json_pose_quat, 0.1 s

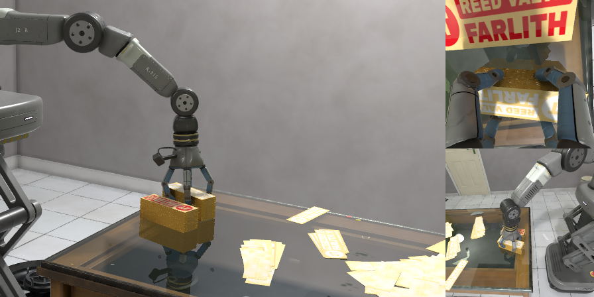R 505 211 35, 12 -4 -99, -43 90 -9, 61, tips 0 -38 123, 37 0 123, 0 37 123, -36 0 123. Camera 1223 -1218 554, -40 89 -24, 91 42 6
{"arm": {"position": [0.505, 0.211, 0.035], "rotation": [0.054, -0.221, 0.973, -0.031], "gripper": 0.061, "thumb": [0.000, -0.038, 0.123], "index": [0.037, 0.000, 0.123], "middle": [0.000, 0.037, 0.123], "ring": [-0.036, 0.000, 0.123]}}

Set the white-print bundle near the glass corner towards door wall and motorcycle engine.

{"arm": {"position": [0.505, 0.212, 0.041], "gripper": 0.046, "thumb": [0.000, -0.019, 0.117], "index": [0.006, 0.002, 0.111], "middle": [-0.002, 0.005, 0.111], "ring": [-0.004, 0.003, 0.110]}}
